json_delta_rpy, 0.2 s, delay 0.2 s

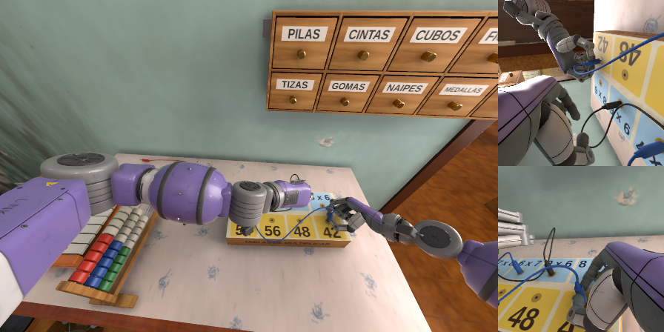R 450 -207 67, -2 72 -69, 100 6 3, 3, tips 21 33 107, 19 57 108, 6 46 62, -10 44 55. L 501 -92 136, 83 -9 -55, 11 99 0, 12, tips 17 -28 107, 17 -66 107, 6 -43 74, -10 -40 66. Base. Camera 175 8 534, 72 7 -69, 9 -100 0

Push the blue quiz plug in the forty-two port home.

{"right": {"position": {"x": -0.7, "y": -0.7, "z": 2.1}, "rotation": {"roll": -5.5, "pitch": -0.6, "yaw": -0.2}, "grip": 0.12, "thumb": {"thumb_x": -2.1, "thumb_y": -3.2, "thumb_z": -0.1}, "index": {"index_x": -1.0, "index_y": 4.4, "index_z": -0.1}, "middle": {"middle_x": 0.0, "middle_y": -2.0, "middle_z": 5.9}, "ring": {"ring_x": 0.0, "ring_y": -2.6, "ring_z": 5.8}}}
